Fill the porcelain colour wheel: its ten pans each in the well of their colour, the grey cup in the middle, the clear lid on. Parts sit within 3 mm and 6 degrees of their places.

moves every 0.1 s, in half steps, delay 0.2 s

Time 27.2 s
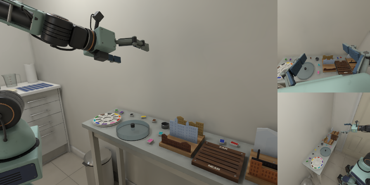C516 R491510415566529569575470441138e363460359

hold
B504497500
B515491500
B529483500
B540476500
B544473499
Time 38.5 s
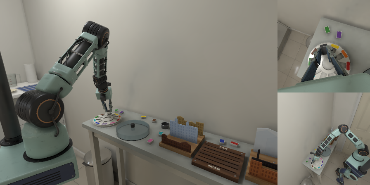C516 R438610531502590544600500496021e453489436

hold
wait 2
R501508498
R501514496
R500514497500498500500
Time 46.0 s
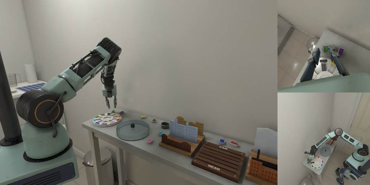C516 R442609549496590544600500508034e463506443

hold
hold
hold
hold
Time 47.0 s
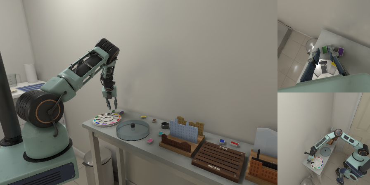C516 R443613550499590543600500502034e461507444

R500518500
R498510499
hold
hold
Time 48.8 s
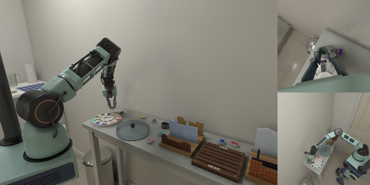C516 R442609549495590543599499512021e464507442

R480490471500464500500
R479496469500464503500
R479500469500464503500
R480504468499464502500
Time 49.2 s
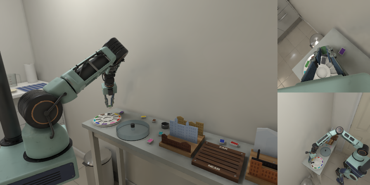C516 R438604543484590541592499538021e472508436

R480504468499464502500
R479506469500464500500
R479508469500464500500
R479508469500464500500
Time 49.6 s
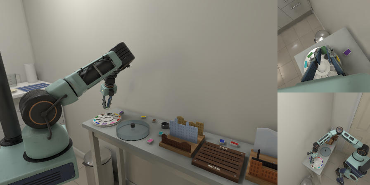C516 R434605536473590534579500562021e479513433

R481508469499466502500
R483506470499468502500
R484504476500472500500
R485506477500476500500
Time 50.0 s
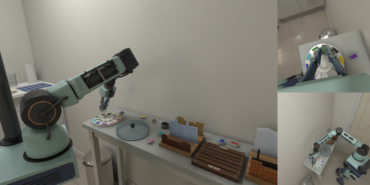C516 R429606529465590526559500580021e483518431

R487504481500478500500
R490506484499480502500
R492510485499482502500
R493514489500488500500
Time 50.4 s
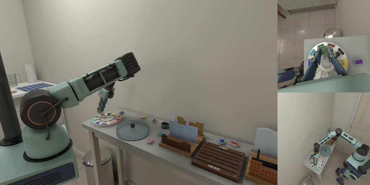C516 R426607524460590519543499590021e485522431

R498518496
R498516499
R499508502
R500502500
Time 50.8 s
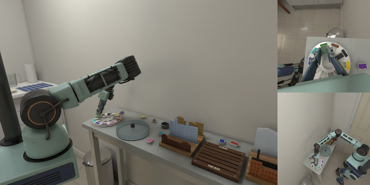C516 R425610521459590515534500594021e485525432

hold
hold
hold
hold
hold
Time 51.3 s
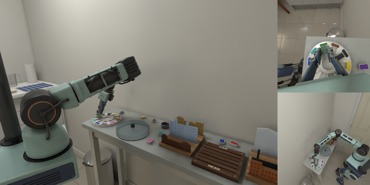C516 R425611521459590515534500594021e485526432

R502502501
R502504504
R502508504
R500510500
R498510499
R500510500
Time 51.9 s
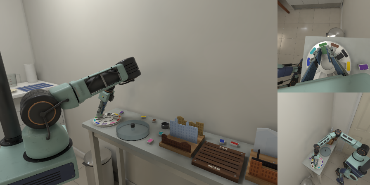C516 R425613522459590515534500594021e485527432

R500512500
R500510500
R500510500
hold
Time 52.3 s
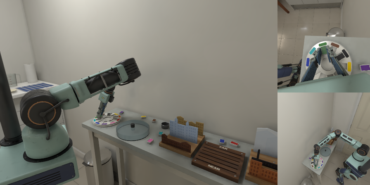C516 R425614522459590515534500594021e485527433

hold
R500502500500500500513
hold
hold
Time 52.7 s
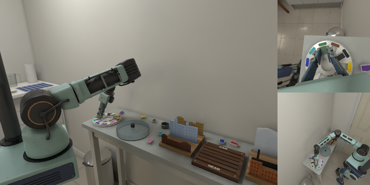C516 R425615522459590515534500594022e485528433

hold
R502492501500502500500
R502476501500508500500
R506464505500516500500e498464490
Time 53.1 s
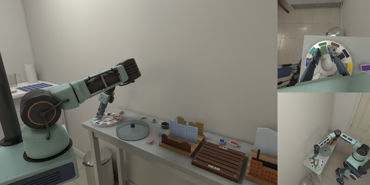C516 R425615522459590515535500594035e485528433

R515468510500524500500e496458489
R521478515500532500500e497464487
R523486516500536500500
R526490516500534500500
